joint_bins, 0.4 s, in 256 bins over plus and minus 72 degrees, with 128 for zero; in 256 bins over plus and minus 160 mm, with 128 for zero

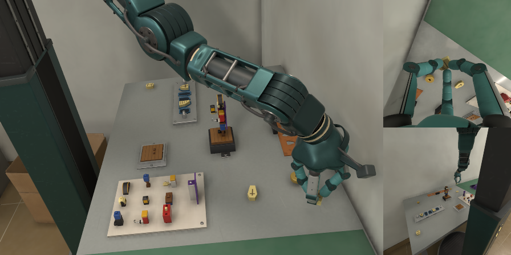R joints 47 44 38 34 -57 121, 507 -378 83, 0 0 -100, -100 1 0, 13, tips 0 -18 151, 10 6 150, -13 7 151. Torso joints 719. Base. Camera 287 -851 622, -1 81 -58, 99 -8 -12

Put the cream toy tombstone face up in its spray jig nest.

128 128 127 128 128 128 0 128 128 128 128 128 128 128 128 128 157 128 128 128
